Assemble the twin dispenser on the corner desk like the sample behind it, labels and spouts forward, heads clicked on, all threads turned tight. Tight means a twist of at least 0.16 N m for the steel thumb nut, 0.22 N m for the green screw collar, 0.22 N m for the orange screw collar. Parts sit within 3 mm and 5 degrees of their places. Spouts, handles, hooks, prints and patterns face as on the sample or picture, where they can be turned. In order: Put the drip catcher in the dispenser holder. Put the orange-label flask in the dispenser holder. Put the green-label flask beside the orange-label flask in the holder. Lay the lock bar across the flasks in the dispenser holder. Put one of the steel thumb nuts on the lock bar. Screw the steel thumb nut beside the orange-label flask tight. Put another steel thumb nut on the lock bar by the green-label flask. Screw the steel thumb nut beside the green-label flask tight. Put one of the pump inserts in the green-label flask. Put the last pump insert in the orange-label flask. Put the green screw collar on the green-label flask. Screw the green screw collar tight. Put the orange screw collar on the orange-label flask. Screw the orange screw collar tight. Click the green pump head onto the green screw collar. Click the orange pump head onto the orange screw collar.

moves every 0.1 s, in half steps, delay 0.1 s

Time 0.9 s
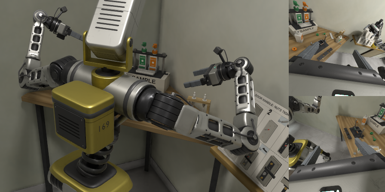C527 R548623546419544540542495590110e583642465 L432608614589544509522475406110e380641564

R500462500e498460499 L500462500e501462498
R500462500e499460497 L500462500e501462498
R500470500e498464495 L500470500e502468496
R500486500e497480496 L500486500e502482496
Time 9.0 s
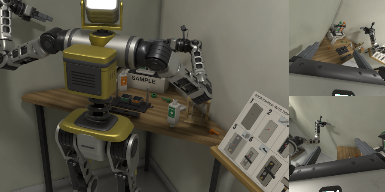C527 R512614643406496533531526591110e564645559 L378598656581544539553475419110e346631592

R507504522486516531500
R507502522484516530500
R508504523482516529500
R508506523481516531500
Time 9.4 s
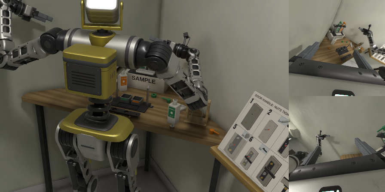C527 R513615647414479546533545583110e559651555 L378599656581544539553475419110e346631592

R511506522481516531500
R511504522482516529500
R511506522481516528500
R512508520479516527460
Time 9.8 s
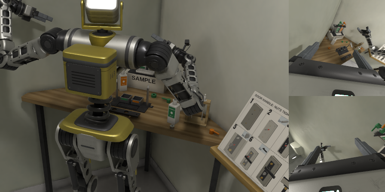C527 R516616652426468559530563571110e555656552 L378599656581544539553475419110e346631592

R512508520478514529460
R512508520478514529460
R512512520477514526460
R513512518475512525467
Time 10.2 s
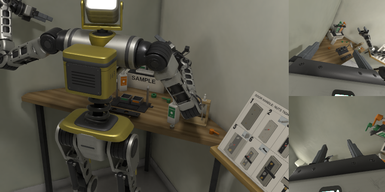C527 R518618657441465573522580556050e553659548 L378599656581544539553475419110e346631592

R514512516474512524500
R515514515474512524500
R516516513473512522500
R515518510471512521500
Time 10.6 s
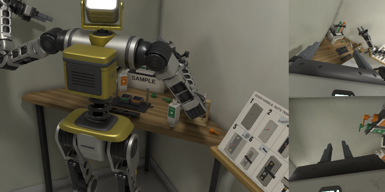C527 R521621660454471584510592537031e557656546 L378599656581544539553475419110e346631592

R516520504468512517500
R516522499467512514500
R519526494467514512500
R519530490463514510500
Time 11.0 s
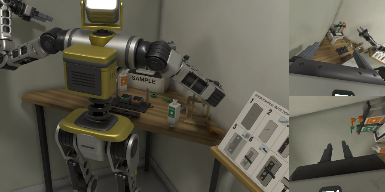C527 R524625661463485592501598517031e573640545 L378598656581544539553475419110e346631592

R519534485462512507500
R518538483464512504500
R516540479463512501500
R513540475463514501500
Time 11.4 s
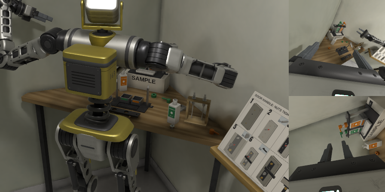C527 R529633658474511596496599487031e583620546 L378599656581544539553475419110e346631592

R512542473463514501500
R512542473462514498500
R510542472462514498500
R510544472464514499500
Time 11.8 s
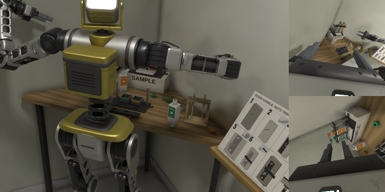C527 R532641652485537592494592461031e586611546 L378599656581544539553475419110e346631592

R510544472464514499500
R510542473465516497500
R510542473465518497500
R510544473465518497500
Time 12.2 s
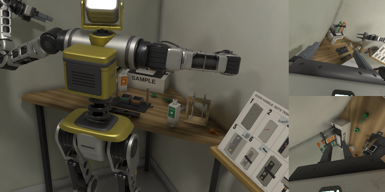C527 R534651645496560580489579439031e586607549 L378599656581544539553475419110e346631592

R510542473465518497500
R510542473466518496500
R509542475468520497500
R509542475468520497500
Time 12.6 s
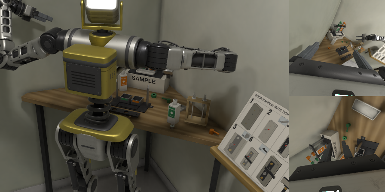C527 R536660640508579561481561423031e584607555 L378599656581544539553475419110e346631592

R509542475469520495500
R507540474469522495500e483500541
R507540474469522495500
R509540475470522493500
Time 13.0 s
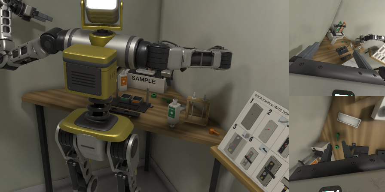C527 R538669634519590539470543415031e581608564 L378599656581544539553475419110e346631592

R506540476470522493500
R506540476470524493500
R506540476471524491500
R505538478471524491500
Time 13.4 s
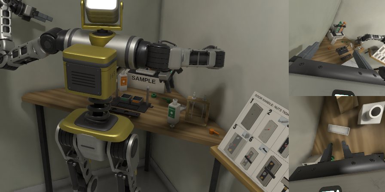C527 R540678629528595513457525413031e576610572 L378599656581544539553475419110e346631592

R505536478471524491500
R505536478472524490500
R506536480473524488500
R504536480473524488500
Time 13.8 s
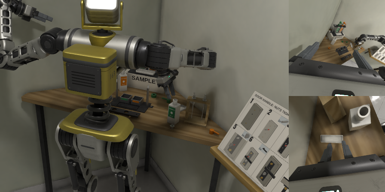C527 R541685624535593490444512418031e569615579 L378599656581544539553475419110e346631592

R503536481474524489500
R504534484477522488500
R503528486481518490500
R502520488484514492500
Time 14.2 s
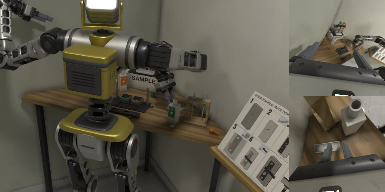C527 R542694620539584463430502429031e561621586 L378599656581544539553475419110e346631592

R501510494491508495500
hold
hold
R500514500
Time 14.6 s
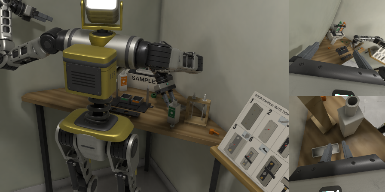C527 R542696619539581456426500433031e557623588 L378599656581544539553475419110e346631592

R499528502
R497534501
R499532502
R500530500
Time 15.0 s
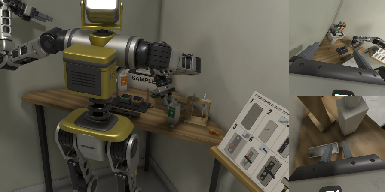C527 R542701619539581456426500433031e555626588 L378599656581544539553475419110e346631592

R500526500503500499468
R500516500
hold
hold
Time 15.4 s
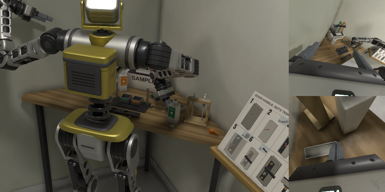C527 R542706619540581457426501433001e553628588 L378598656581544539553475419110e346631592

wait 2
R499488502500498500500e504486505
R500474500500496500500
R501472498500486500500
R499480497500476500500
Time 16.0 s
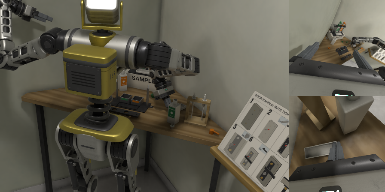C527 R542703619540581458427501431001e554626588 L378599656581544539553475419110e346631592

R495484493500468500500
R490484488498464499500
R485486481498462499500
R482488479500462500500
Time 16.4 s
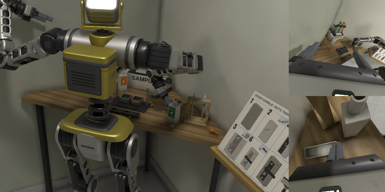C527 R541699617549581468444500417001e558623587 L378599656581544539553475419110e346631592

R478490477500462500500
R475492475500462500500
R470494475500464500500
R470494475500464500500
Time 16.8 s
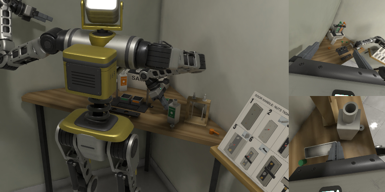C527 R536697612556581483471501404001e560622586 L378599656581544539553475419110e346631592

R466494478500462500500e494494508
R466496480500462500500e489492512
R465496484500464500500
R465498486498464499500
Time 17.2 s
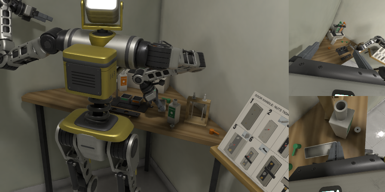C527 R529696607559581500499501400001e559620588 L378598656581544539553475419110e346630592

R463500489498462499500
R463500492500462500500
R464500499500464500500
R463500505500464500500
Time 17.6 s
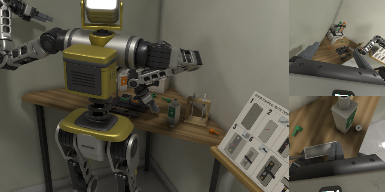C527 R521695605557581516527500404001e555621590 L378599656581544539553475419110e346631592

R464502513500462500500
R464502517500462500500
R466502523500462500500
R465504527500462500500
